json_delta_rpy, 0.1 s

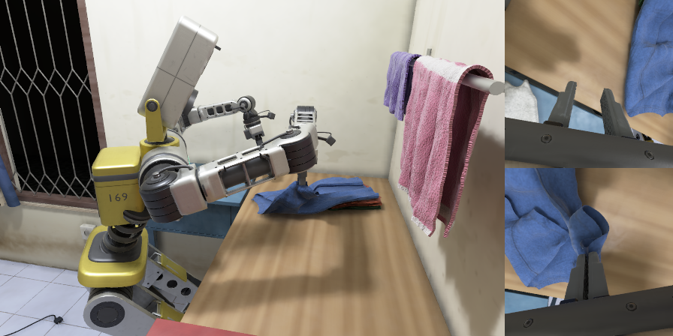R 464 30 136, 1 0 -100, 2 -100 0, 2. L 425 344 126, 28 -22 -93, -13 -97 19, 33. Base. Camera 69 -918 563, 22 91 -36, 97 -24 1

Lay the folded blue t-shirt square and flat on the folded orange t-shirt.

{"right": {"position": {"x": 0.5, "y": 1.6, "z": 0.4}, "grip": 0.01}}
